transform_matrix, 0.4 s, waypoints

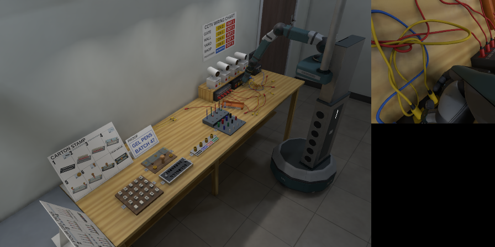R 640 161 27, 54 -45 -71, -11 80 -59, 14, tips 17 27 106, 17 67 108, 7 44 70. Base. Camera -896 1890 1243, 67 -45 -59, -59 -80 -6
matrix: -0.831 -0.115 0.544 0.640 -0.402 0.799 -0.447 0.161 -0.383 -0.590 -0.711 0.027; gripper: 0.014; thumb: 0.017 0.027 0.106; index: 0.017 0.067 0.108; middle: 0.007 0.044 0.070
base: 0.000 0.000 0.000

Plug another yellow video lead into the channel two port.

matrix: -0.824 -0.129 0.551 0.623 -0.417 0.797 -0.437 0.165 -0.383 -0.590 -0.711 0.042; gripper: 0.013; thumb: 0.017 0.028 0.106; index: 0.017 0.066 0.108; middle: 0.007 0.044 0.074
